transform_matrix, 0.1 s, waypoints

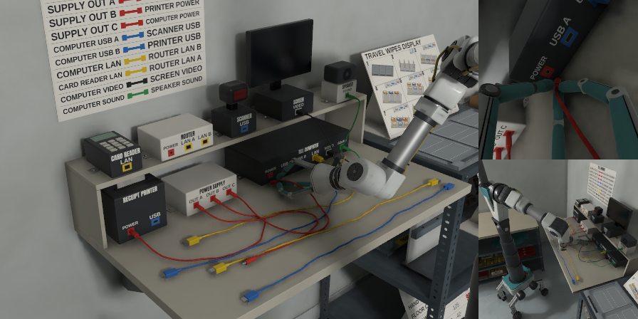R 550 -526 872, 84 -37 -39, -36 15 -92, 5, tips 0 -13 199, 6 4 199, -6 4 199. Base. Camera 107 860 1621, 35 -84 -42, -93 -38 -1
matrix: -0.403 -0.361 0.841 0.550 -0.915 0.150 -0.375 -0.526 0.009 -0.921 -0.390 0.872; gripper: 0.005; thumb: 0.000 -0.013 0.199; index: 0.006 0.004 0.199; middle: -0.006 0.004 0.199
base: 0.000 0.000 0.000

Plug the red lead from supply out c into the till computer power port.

matrix: -0.395 -0.401 0.826 0.550 -0.919 0.157 -0.362 -0.526 0.015 -0.902 -0.431 0.872
